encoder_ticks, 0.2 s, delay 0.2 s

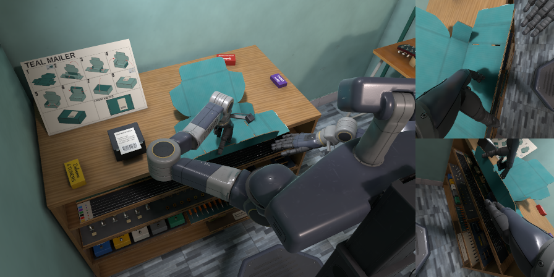R joints 88 39 -105 135 42 -77 0, 331 -122 828, 3 2 -100, 74 67 4, 28, tips 56 104 74, 27 144 97, 4 150 106, -17 142 101, -40 123 85. L joints 37 91 -93 91 88 -73 11, 476 130 870, -28 27 -92, -68 62 39, 96, tips 16 13 123, 24 -106 124, 6 -106 125, -10 -40 66, -22 -39 60. Torso joints 497. Base. Camera -250 533 1839, 60 -28 -75, -41 -91 1
3052,2490,851,3581,2528,1178,2047,28,56,104,74,27,144,97,4,150,106,-17,142,101,-40,123,85,2474,3081,985,3082,3046,1218,2173,96,16,13,123,24,-106,124,6,-106,125,-10,-40,66,-22,-39,60,497,0,0,2048

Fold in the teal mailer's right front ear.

2836,2584,1107,3391,2756,1137,1907,29,56,104,74,27,143,97,4,154,101,-18,145,97,-40,123,85,2463,3076,977,3064,3051,1212,2165,96,15,12,123,24,-106,124,5,-127,119,-10,-40,66,-21,-39,60,497,0,0,2048
